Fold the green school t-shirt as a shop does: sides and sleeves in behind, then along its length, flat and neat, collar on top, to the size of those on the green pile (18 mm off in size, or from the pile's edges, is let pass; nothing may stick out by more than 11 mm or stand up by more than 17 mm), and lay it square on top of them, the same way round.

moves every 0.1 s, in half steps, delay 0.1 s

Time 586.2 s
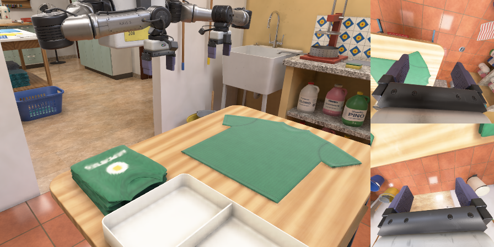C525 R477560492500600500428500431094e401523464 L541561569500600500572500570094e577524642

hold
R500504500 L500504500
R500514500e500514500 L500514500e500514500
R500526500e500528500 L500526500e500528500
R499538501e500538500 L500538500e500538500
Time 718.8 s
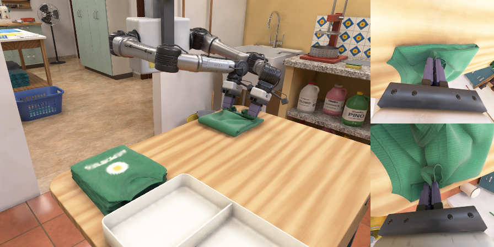C525 R549613537475591466437459434004e484556527 L573613514465591476437459434004e595577606

R503512502 L504512500
hold
hold
hold
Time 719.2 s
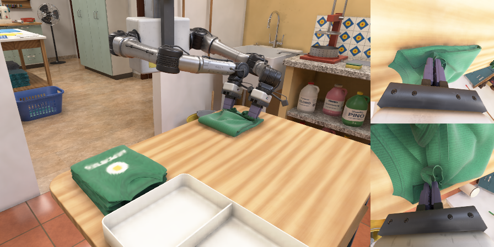C525 R550614537475591466438458434004e485557528 L573614514465590476438458434004e595578607

hold
hold
hold
R500500500500500500520 L500500500500500500521
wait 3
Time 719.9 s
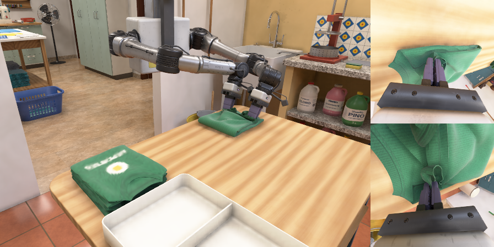C525 R550614537475591466438458434004e485557528 L573614514465590476438458434010e595578607

hold
hold
hold
hold
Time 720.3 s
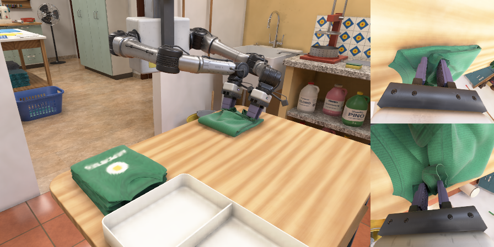C525 R550614537475591466438458434024e485557528 L573614514465590476438458434025e595578607

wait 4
R501494503501500498500 L503494504503500499500
R503488504502500497500 L504488505504500497500
R505484503506500494500 L506482506506500494500
R506480506509500491500 L504480505508500491500
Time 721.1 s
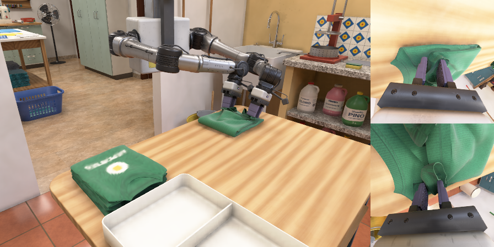C525 R550612538477592468437461433024e484556528 L574612515467592478437461433025e595576606

R503480504510500490500 L503480504510500490500
R500482500511500488500 L500482500511500488500
R496486495512500486500 L496484495512500486500
R491486491512500486500 L490486490512500486500
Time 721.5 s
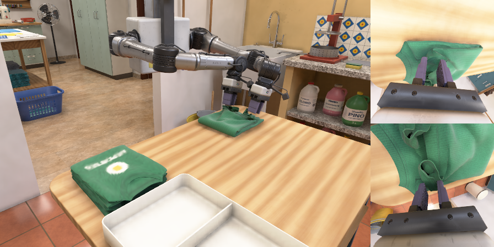C525 R550608538486596476434473430024e479555524 L574608515475596486434473430025e594572603

R485488485514500487500 L485490485515500485500
R480490482515500485500 L482490483515500485500
R479494479512500486500 L478492481512500486500
R478496478511500488500 L479494479511500488500
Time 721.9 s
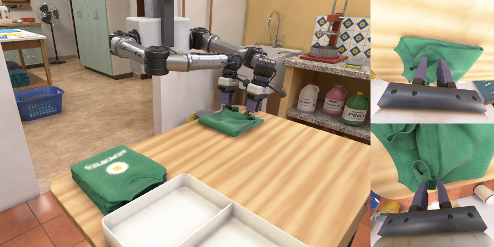C525 R547605534496599486432487428024e470557517 L570606512485599496432487428025e588567594

R482498483509500491500 L482498483508500491500
R486498488506500494500 L484498487506500494500
R494500494 L492500493505500496500
R498500499501500498500
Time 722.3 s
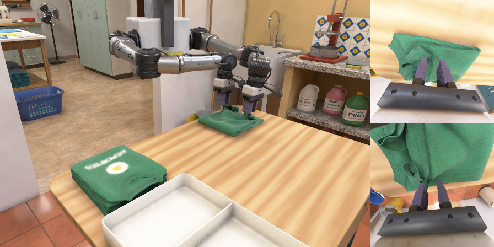C525 R544605531501600491431494428024e465558514 L567605509490600501431494427025e583565589

hold
R500500500
R498500499502500501482 L500500500500500500482
R497502496503500499500 L497500496
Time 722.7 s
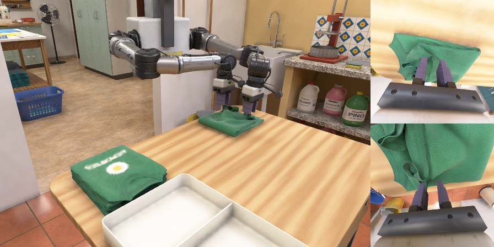C525 R543605531501600491431494427024e464558513 L567605509491600502431495427025e583565589

R496502491504502497500 L494502494502502497500
R493502487505500496500 L490504490503502495500
R490504485506500494500 L486504488504502493500
R490508485507500495500 L484506487505502491500
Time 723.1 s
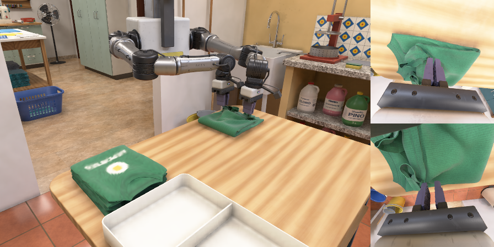C525 R542606529504600495431499428005e461559512 L565606507494600504430499428003e580564586

R490510485508500493500 L486508488505502491500
R491512488508500493500 L487510490506502490500
R490512490508500493500e475508491 L489512491506502490500
R491512491508500493500 L489514491507502492500
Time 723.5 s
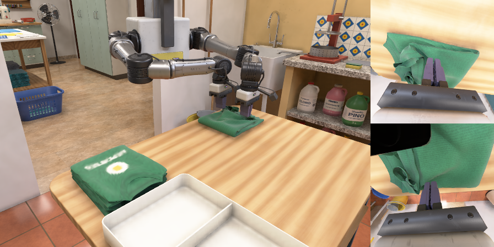C525 R540608526509600501431507428001e456562510 L562608504502600508429507429003e574564581

R493514492507500492500 L493516492507500492500
R494518494507500492500 L494518494507500492500
R495520497507500492500 L495520497507500492500
R497522498506500494500 L497522498506500494500
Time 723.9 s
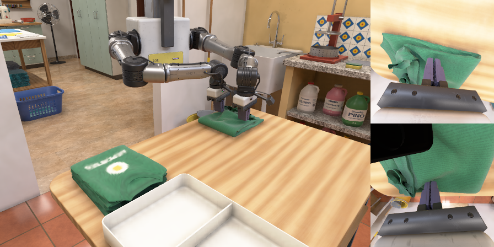C525 R539612525514599507432515428001e451566509 L561612503507599513430514430003e569564578

R498522499505500496500 L499520497505500496500
R500518500 L501518498
R502516501 L502516501500500500497
R502514501 L501514503
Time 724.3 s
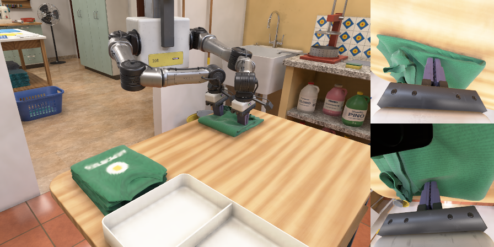C525 R539616524516598509432517429001e450569509 L561616503509598515430517430003e567566577

R502510501 L501510503
R502506501 L502506501500500500509
hold
hold
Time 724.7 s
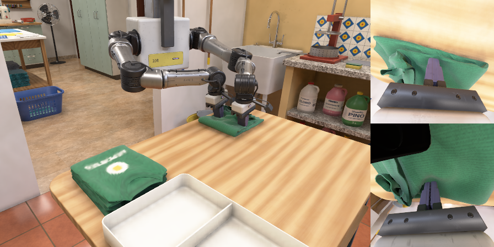C525 R539617524516598509432517429001e451570509 L561617503509598515430517430000e567567577

hold
hold
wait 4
L500504500
R500502500 L500506500
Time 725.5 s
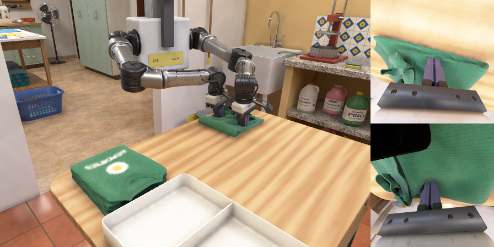C525 R539617525516598509432517429001e451570509 L561617503509598515430517430002e567567577

R500504500 L499506502
L501506503
L501508503
L501508503
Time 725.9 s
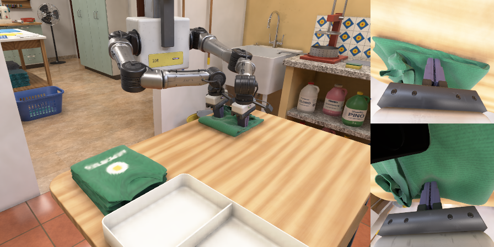C525 R539618524516598509432517429001e451570509 L561618503509598515430517431002e567568577

hold
R501502503
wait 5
R499502502500500500540 L501506503500500500540
R499504502500500500540 L501506503500500500540
R499504502500500500540 L501506503501500498540
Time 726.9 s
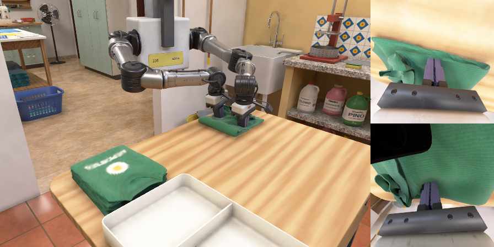C525 R539618525516598508432517429001e451570509 L561618503508599515430516431002e567568577

R502504501500500500540 L499508502501500498540
R500504500500500500540 L497508501500500500540
R496504500500500500540 L496508500500500500540
R496504500500500500540 L496508500500500500540
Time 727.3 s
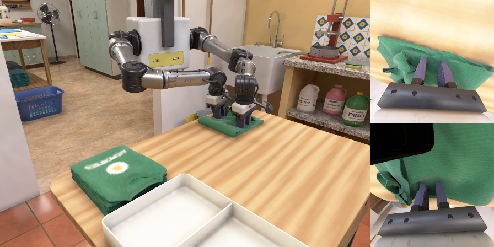C525 R540618525516598508432517429027e451570509 L562618503509598515430517430036e567567577

R496506500502500501540 L495510502502500501540
R496508500502500501540 L496510503502500501540
R493508501500502500540 L495508502500500500536
R493508501499502502536
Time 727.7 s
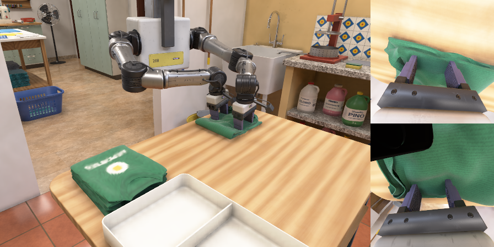C525 R540617525517598509432518429063e451570509 L562617503508599514430516430072e568567577

R493508501 L494510503
L494508503
R493508501503500499500 L494508503
L494508503504500497500
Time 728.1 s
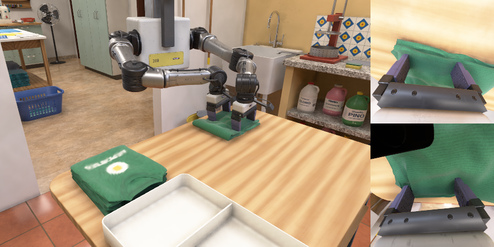C525 R540617525516598507432516429093e451569509 L562617503508599514430515430093e568567577

R493508501
R496508503 L497506505
R501506507 L501504510
R505504512500500500500 L507504513500500500500
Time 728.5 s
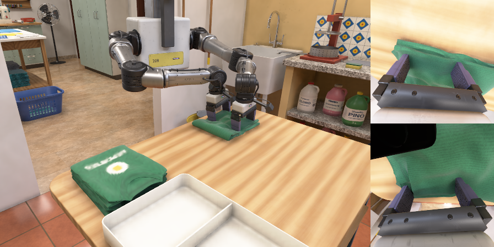C525 R540616525516598508432517429094e452569509 L562617503508599514430516430094e568567578

R510506515497500505500 L511506518498500503500
R513506518493500508500 L513504518496500507500
R514502517493500508500 L515504518494500506500
R513502514494502506500 L515502515494500506500
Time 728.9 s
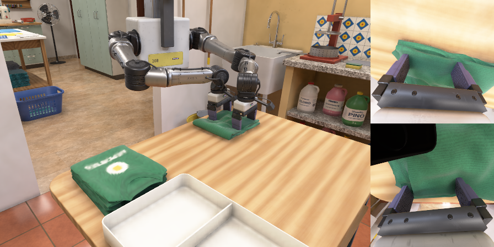C525 R542617527511599503431510428094e457568511 L564617505505599511430511430094e574569582

R511502513 L512502511497500505500
R512502511498500503500 L512502511498500503500
R512502511 L511502513496500503500
R513502514499500502500 L515502515
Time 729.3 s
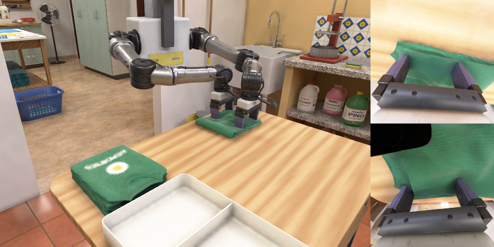C525 R544617530508600501431506428094e461567513 L566617508501600508429506430094e579570586

R513502514497500501500 L513504514499498502500
R512502511 L512502511
R508504507 L507502508
R504504505 L504504505
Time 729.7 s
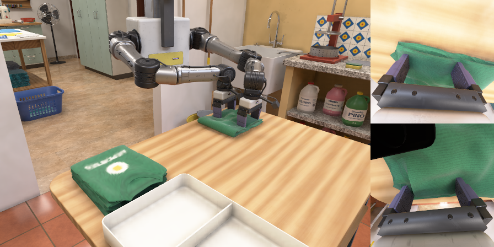C525 R547617532507600499431505428094e464567515 L569617511500600506430505429094e582570589

hold
R501502503
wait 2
L501502503500500500500
R500504500500498500500 L503502504
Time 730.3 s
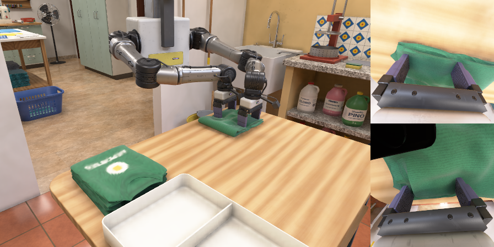C525 R547618533507600499431504428094e464567515 L569617511500600506430505429094e582571589

R498504499500496500500 L503504504500496500500
R498504499500492500500 L503504504500492500500
R496504495499488502500 L504504505499488502500
R494504494499486502500 L506502506499486502500
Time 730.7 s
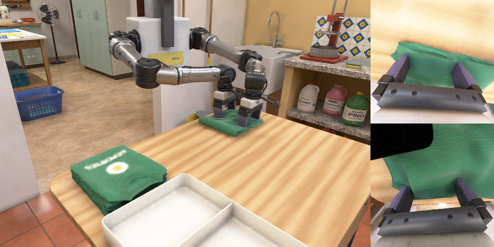C525 R547618533507600499434504425094e464567515 L570618512499600506433504426094e583571590

R495504493499486502500 L507502508500484500500
R495504493500484500500 L505502507500484500500
R493504492500484500500 L505504507500484500500
R493504492500484500500 L505504507500484500500
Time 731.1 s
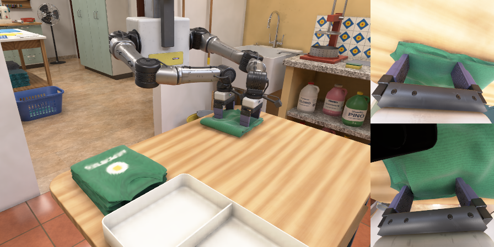C525 R546618531506600499443503418094e463567514 L571618513498600505442503419094e585572592

R493504492500484500500 L505504507500484500500
R495504493500484500500 L504502509500484500500
R495504493499484502500 L504504509500484500500
R495504493500484500500 L504504509500484500500
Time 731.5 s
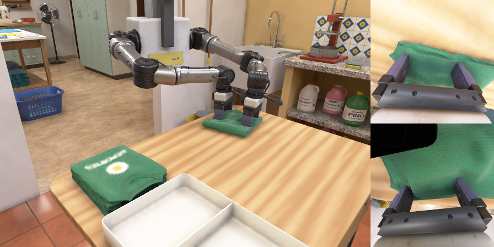C525 R545618530506600499453502412094e462567514 L572618515497600504452502412094e586573594

R494504490500484500500 L504504509500484500500
R494504490502484501500 L504504509500484500500
R496504491502484501500 L504504509501484498500
R496506491500484500500 L504506509503484499500
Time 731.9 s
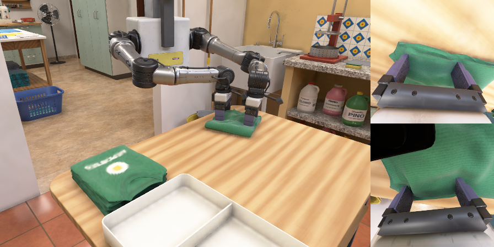C525 R544618528506600500464502407094e461567513 L573618516496600503463501407094e588574596

R496504491500484500500 L501506510502484501500
R496504491500484500500 L503506511500484500500
R498506492502484501500 L503506511501484498500
R496506491502484501500 L500504512503484499500
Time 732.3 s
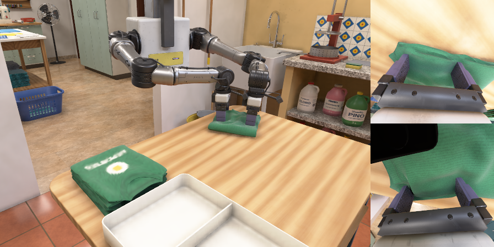C525 R543618526506600500475501403094e460567513 L573619518496600502474501403094e589575598

R495504493501484498500 L500506512503484499500
R492506493501484498500 L499506513502484501500
R490506494502484501500 L495504513502484501500
R489506496502484501500 L491504516503484499500
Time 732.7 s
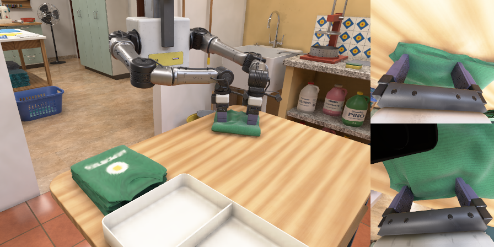C525 R543618524506600501487501401094e459567512 L573618520495600501486501401094e590576600

R486506497502484501500 L488506516503484499500
R486506497502484501500 L488506516502484501500
R486506497502484501500 L488504516502484501500
R486508497502486501500 L488504518503484499500
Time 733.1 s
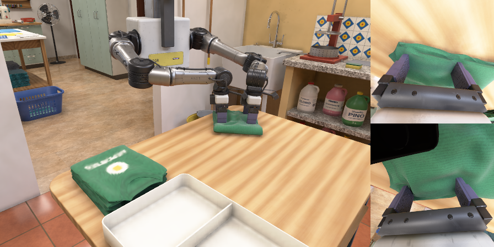C525 R541618523506600501499501400094e457567511 L572618523495600501498501400094e592577602

R484508496502486501500 L486504517503486499500
R484506496502484501500 L484504516502486501500
R485506498502484501500 L484504516502484501500
R485506498502484501500 L484504516502484501500
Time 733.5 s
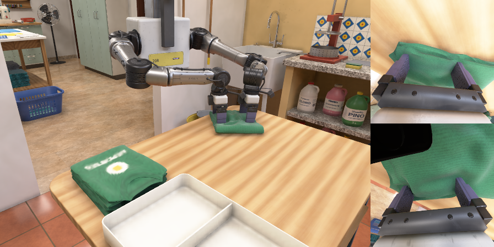C525 R538618523506600502511501401094e454567510 L569618526496600500510501400094e593578604

R486508497502484501500 L484504516502484501500
R486506497502484501500 L484506516502484501500
R486506497502486501500 L484504516502484501500
R486508497501486503500 L484504516502486501500
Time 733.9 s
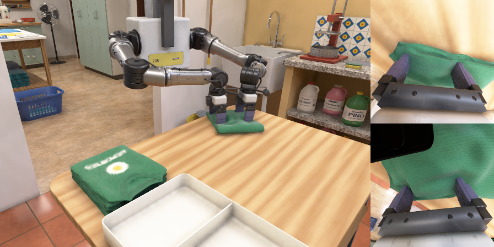C525 R536618522506600503523501403094e452567509 L566618528495600500522501402094e594580606

R486506497501484503500 L484504516502486501500
R488506498502484501500 L484504516502484501500
R488508498502484501500 L481504517503484499500
R488506498502484501500 L482504515503484499500
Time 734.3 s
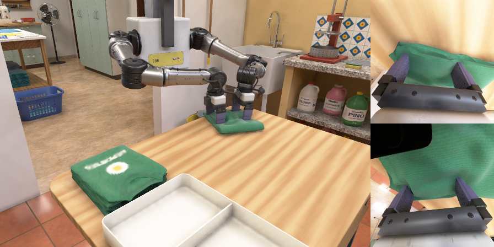C525 R534618521505600503534501406094e451566508 L564618531495600499533501406094e594581608

R488506498502484501500 L482504515502484501500
R488506498501486503500 L482504515502484501500
R487506499501486503500 L481506517502484501500
R489506499502484501500 L482506515502486501500
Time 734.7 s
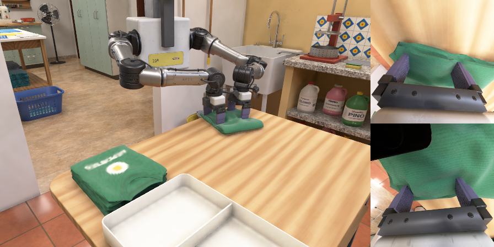C525 R532618520505600503546501411094e449566508 L560618534496600499546501411094e595582609

R489508499502484501500 L480504516502486501500
R489506499502484501500 L480506516502484501500
R488506500501484503500 L480506516503484502500
R488506500501484503500 L482506515503484502500
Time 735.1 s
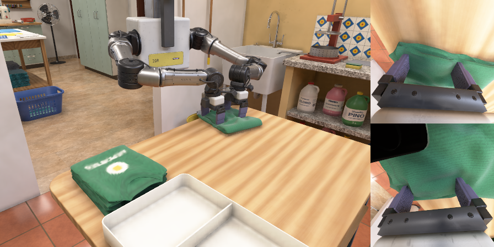C525 R531618519505600504555501417094e448566507 L557619536496600498555501416094e595584610

R491506500502484501500 L480506516502486501500
R490508501502484501500 L480506516502486501500
R490506501501486503500 L480506516502486501500
R487506502501488503500 L481504514502488501500
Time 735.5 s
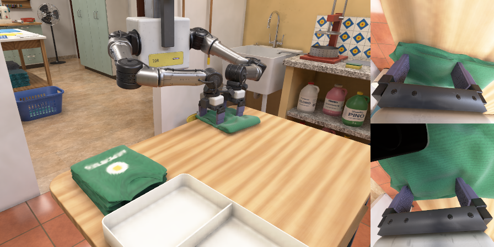C525 R530619519504600504564500424094e447566507 L553618539496600498564501423094e594585611

R484508505503492502500 L479504513502492501500
R479508509503496502500 L477504512
R478506511501496503500 L477504512503498504500
R479508509501498503500 L478504511
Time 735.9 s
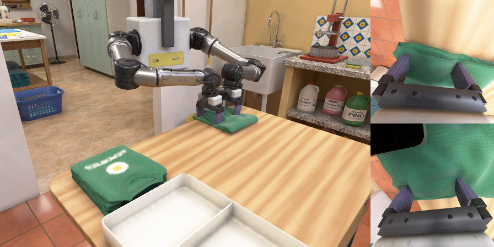C525 R527618520504600505569501427094e444566506 L549618541496600498568501427094e594587611

R481508510 L481504510502500501500
R482506508 L483504509
R484506507 L484504507
hold
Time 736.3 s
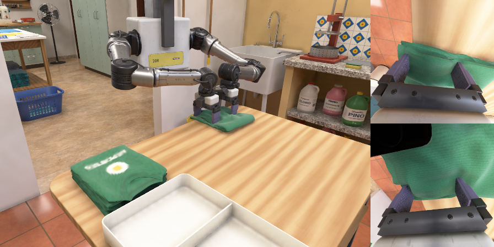C525 R524619521504600504569501428094e442566506 L547618542496600498568501427094e593587610

R494506503 L494504503
hold
hold
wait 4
R495498502e500494500 L496496503e498494499
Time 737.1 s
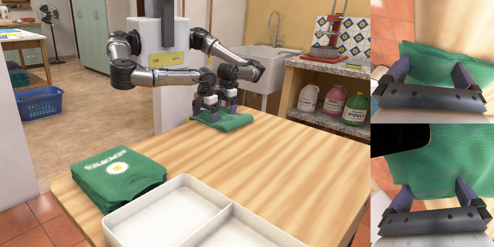C525 R524618521504600505569501427094e441566506 L546618543496600498568501427094e593587610

R495486502e500482500 L496484503e498482499
R496470503e500468500 L496470503e498468499
R500456500e500458500 L497456501e501458498
R501450498e500456500 L501450498e501456498
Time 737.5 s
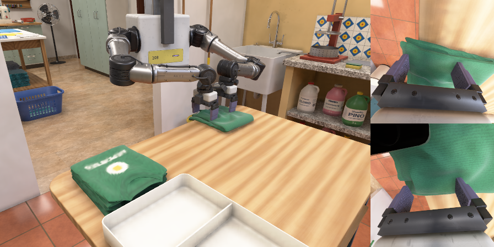C525 R523612522503600505569502427094e441560506 L546612543496600498568502427094e593581610

R501454498e500458500 L501452498e501458498
R500462500e500462500 L498460499e500462500
R499464502e500462500 L497464501e500462500
R500462500e500460500 L500462500e500462500
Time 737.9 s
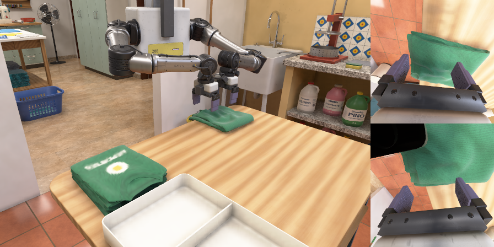C525 R523602522503600505569502427094e441551506 L546602543496600498568502427094e593572610

R500464500e500462500 L503462499e500462500
R500464500e500464500 L501464498e500462500
R500464500e500464500 L500464500e500462500
R500462500e500462500 L499464502e499462502
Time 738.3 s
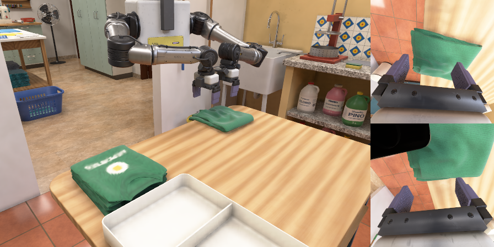C525 R523594521503600505569502427094e441543506 L546593543496600498568502427094e593564610

R500460500e500460500 L500460500e499460502
R500456500e500456500 L500456500e500456500
R500462500e500460500 L500462500e500460500
R500474500e500466500 L500474500e499468502
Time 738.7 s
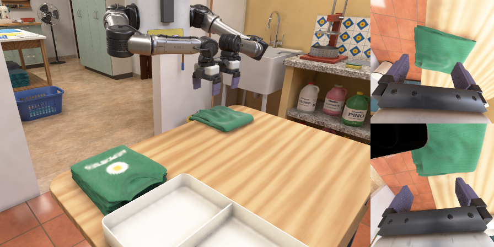C525 R523586521503600505569502427094e441534506 L546585543496600498568502427094e593555610

R500490500 Le499482502
hold
hold
hold
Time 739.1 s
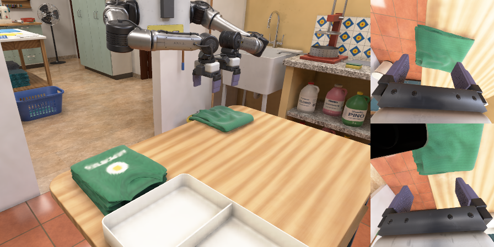C525 R523585521503600505569502427094e442532506 L546584543496600498568502427094e593552610

hold
L500498500
B501495508
B503486524
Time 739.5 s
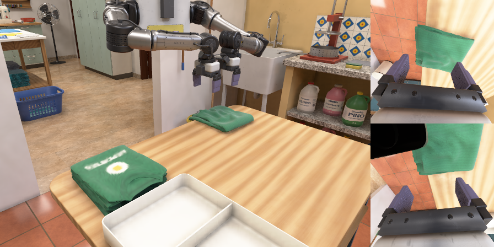C525 R524585522503600505569502428094e442531505 L546584543496600498569502427094e593552611

B505477542
B506470554
R498498499 B505467558
B504469554
